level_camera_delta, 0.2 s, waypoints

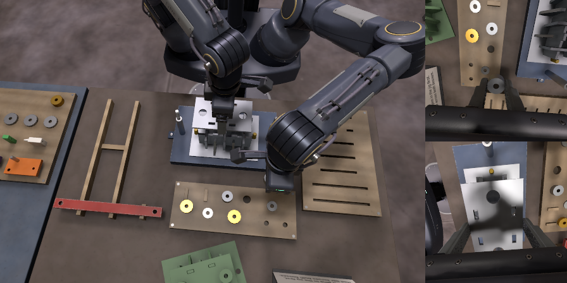R 17 645 365, 0 100 0, -9 0 -100, 90. L 125 649 193, 0 100 0, 9 0 100, 29. Base. Camera 801, -1 91 40, 100 2 0

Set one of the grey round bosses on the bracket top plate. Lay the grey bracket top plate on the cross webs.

R508530501500500500490 L500500500500500500471 B500500500
